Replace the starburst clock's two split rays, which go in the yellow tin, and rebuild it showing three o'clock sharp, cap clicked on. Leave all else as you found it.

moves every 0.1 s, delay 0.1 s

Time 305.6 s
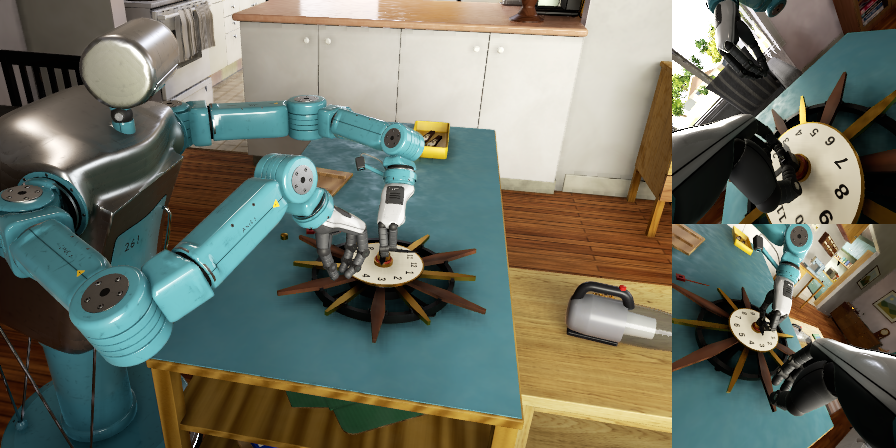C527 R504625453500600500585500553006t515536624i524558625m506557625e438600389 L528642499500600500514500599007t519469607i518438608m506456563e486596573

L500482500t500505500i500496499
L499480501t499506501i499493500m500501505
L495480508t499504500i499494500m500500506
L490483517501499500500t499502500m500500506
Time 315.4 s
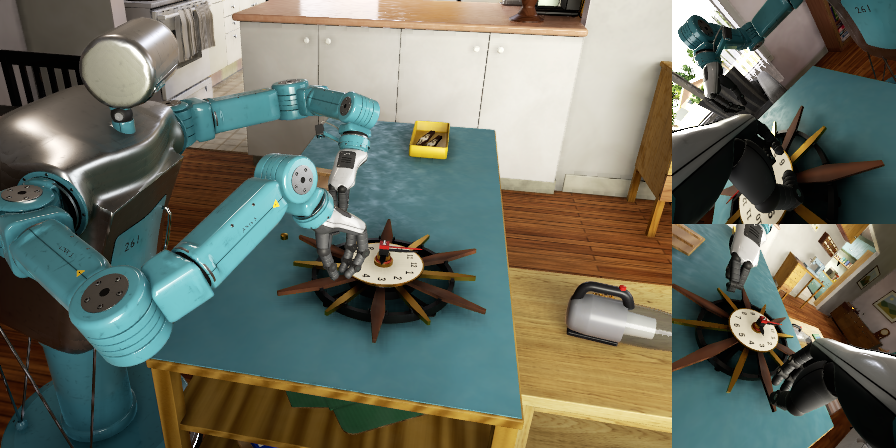C527 R504625453500600500585500553006t515536624i524558625m506557625e438600389 L503632520500600500522500598015t517475607i517432607m507457574e475594601

L461517534500504500500
L462519533500504500500
L464522530500504501500
L468525526500503501500e470504523
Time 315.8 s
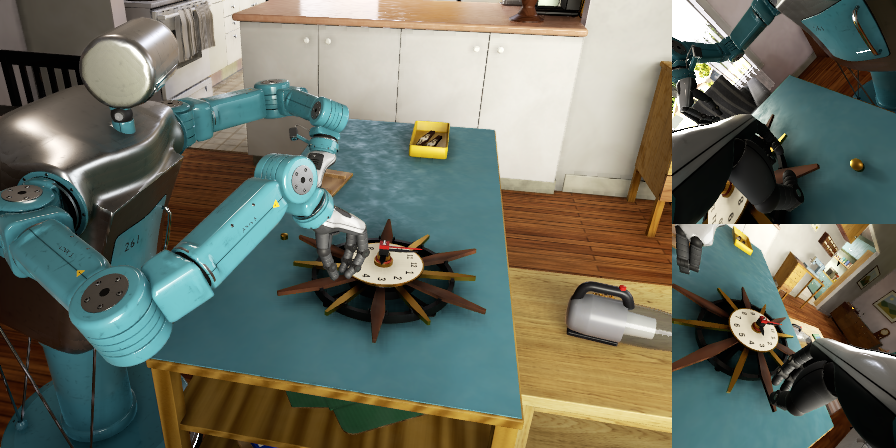C527 R504625453500600500585500553006t515536624i524558625m506557625e438600389 L486640534501600499528500596016t517475607i517432607m507457574e462598617

L476526520500502501500
L484524513500502500500
L491521507
L496516504
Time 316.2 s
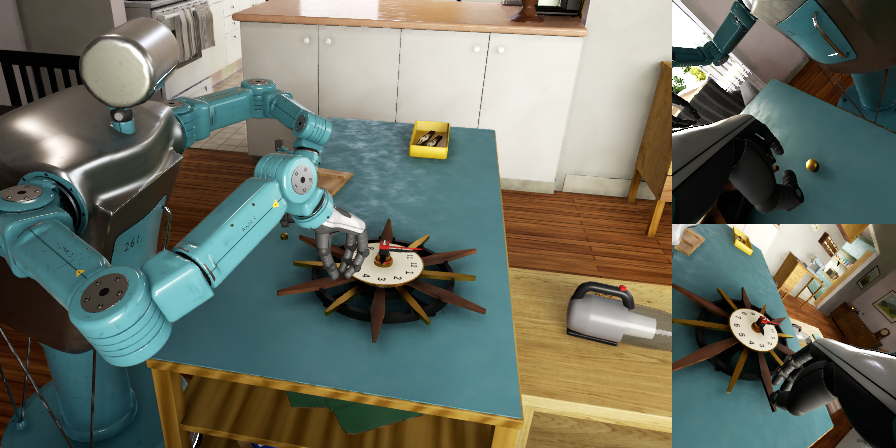C527 R504625453500600500585500553006t515536624i524558625m506557625e438600389 L477650542500600499531500595016t517475607i517432607m507457574e452600625

L498508502
hold
L500500500
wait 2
L498503500
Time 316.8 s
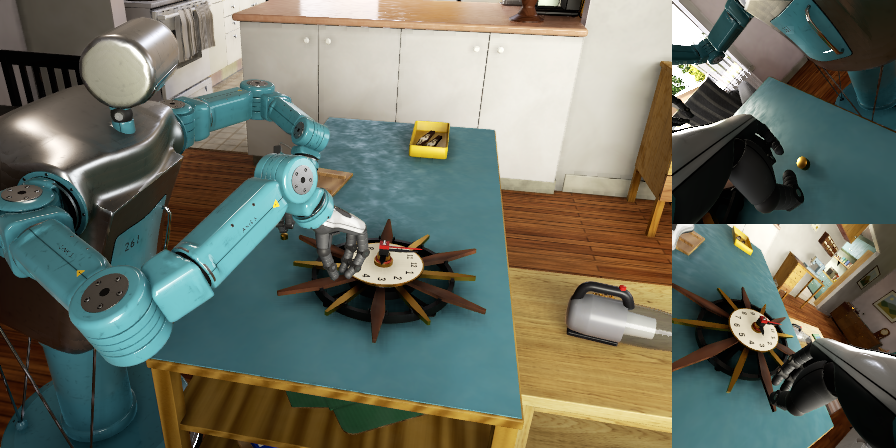C527 R504625453500600500585500553006t515536624i524558625m506557625e438600389 L476653543500600500531500595016t517475607i517432607m507457574e450601626

L496505500
L495508501501500501500
L495510501
L496512501
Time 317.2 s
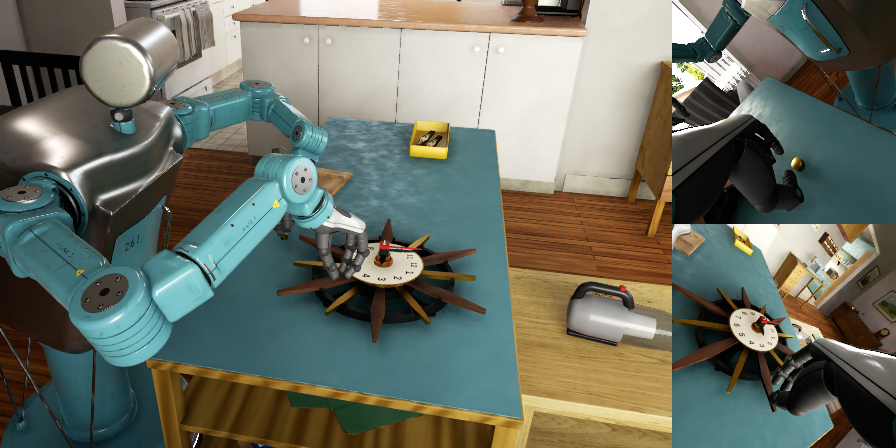C527 R504625453500600500585500553006t515536624i524558625m506557625e438600389 L475656543499600500531500595016t517475607i517432607m507457574e450601626

L497513501
L498511500
L499508500t500497500i500502501
L500505500t501495500i501504501
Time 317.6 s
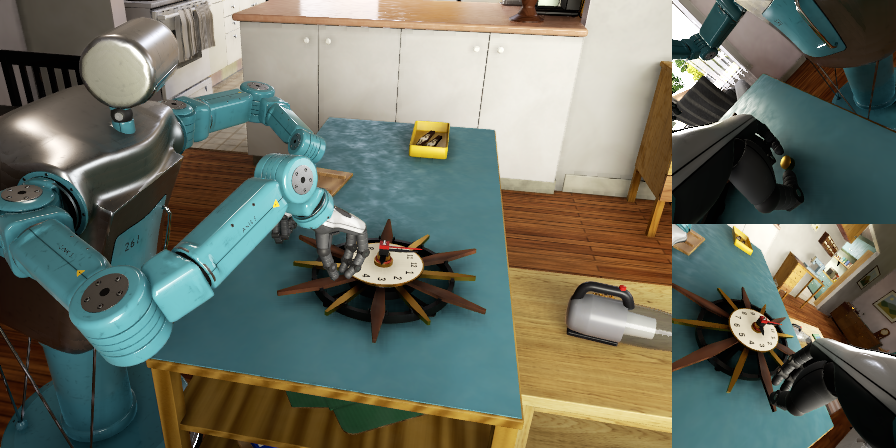C527 R504625453500600500585500553006t515536624i524558625m506557625e438600389 L474661543499600500531500595015t517475607i517432607m507457574e450603626

L500503500i501505500
Li500505500
Lt500498500i500505501
Li500504501
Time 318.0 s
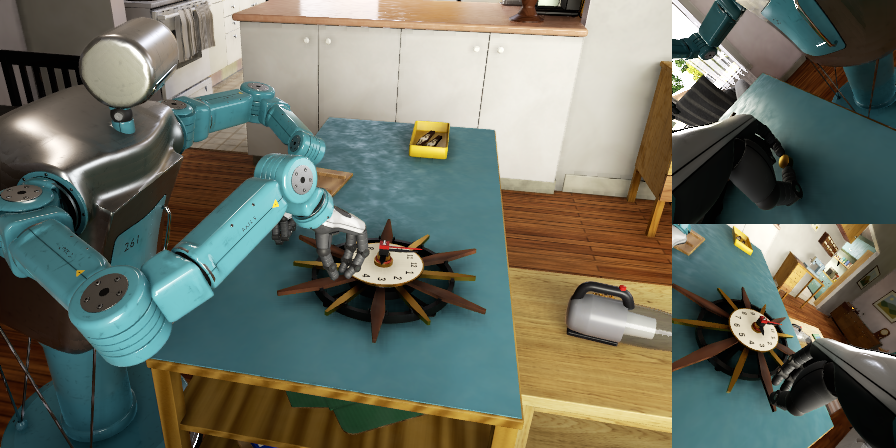C527 R504625453500600500585500553006t515536624i524558625m506557625e438600389 L474661543499600500531500595008t518470606i518437607m507457574e450603626

Lt500498500i501504501
Lt500497500i501505500
Lt500500499i500501500
Lt500498499i500502499m500500498
